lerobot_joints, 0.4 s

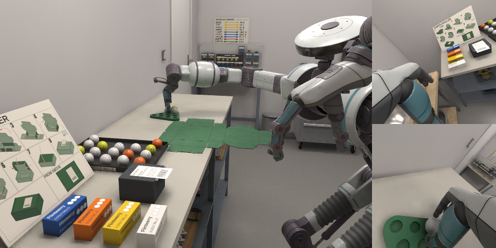R joints 118 85 -78 87 52 -94 90, 634 -826 45, 0 0 -100, -2 -100 0, 28, tips 21 25 153, 22 91 155, 9 55 80. L joints 34 80 47 121 87 -100 24, 518 521 277, 0 0 -100, -100 0 0, 119, tips 21 14 152, 30 -130 154, 6 -130 154. Torso joints 289. Base. Camera 862 1070 494, -17 -95 -28, -98 18 1
{"right_j1.pos": 117.6, "right_j2.pos": 85.2, "right_j3.pos": -78.5, "right_j4.pos": 86.9, "right_j5.pos": 51.9, "right_j6.pos": -94.2, "right_j7.pos": 90.4, "right_grip.pos": 24, "right_thumb_x.pos": 21.3, "right_thumb_y.pos": 24.8, "right_thumb_z.pos": 152.8, "right_index_x.pos": 21.7, "right_index_y.pos": 91.4, "right_index_z.pos": 154.6, "right_middle_x.pos": 9.1, "right_middle_y.pos": 55.2, "right_middle_z.pos": 79.8, "left_j1.pos": 34.0, "left_j2.pos": 80.3, "left_j3.pos": 46.7, "left_j4.pos": 121.0, "left_j5.pos": 87.4, "left_j6.pos": -100.3, "left_j7.pos": 24.2, "left_grip.pos": 100, "left_thumb_x.pos": 21.4, "left_thumb_y.pos": 13.5, "left_thumb_z.pos": 151.9, "left_index_x.pos": 29.9, "left_index_y.pos": -129.6, "left_index_z.pos": 153.6, "left_middle_x.pos": 5.7, "left_middle_y.pos": -130.1, "left_middle_z.pos": 154.5, "t1.pos": 288.7, "forward.pos": 0.0, "left.pos": 0.0, "turn_left.pos": 0.0}

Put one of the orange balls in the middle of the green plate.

{"right_j1.pos": 119.4, "right_j2.pos": 84.2, "right_j3.pos": -76.7, "right_j4.pos": 88.6, "right_j5.pos": 51.7, "right_j6.pos": -98.4, "right_j7.pos": 89.9, "right_grip.pos": 25, "right_thumb_x.pos": 21.5, "right_thumb_y.pos": 24.1, "right_thumb_z.pos": 152.8, "right_index_x.pos": 21.7, "right_index_y.pos": 92.8, "right_index_z.pos": 154.6, "right_middle_x.pos": 8.6, "right_middle_y.pos": 54.5, "right_middle_z.pos": 90.7, "left_j1.pos": 33.9, "left_j2.pos": 80.2, "left_j3.pos": 46.7, "left_j4.pos": 121.0, "left_j5.pos": 87.3, "left_j6.pos": -100.3, "left_j7.pos": 24.1, "left_grip.pos": 100, "left_thumb_x.pos": 21.4, "left_thumb_y.pos": 13.5, "left_thumb_z.pos": 151.9, "left_index_x.pos": 29.9, "left_index_y.pos": -129.6, "left_index_z.pos": 153.6, "left_middle_x.pos": 5.7, "left_middle_y.pos": -130.1, "left_middle_z.pos": 154.5, "t1.pos": 289.4, "forward.pos": -0.1, "left.pos": -0.1, "turn_left.pos": 0.0}
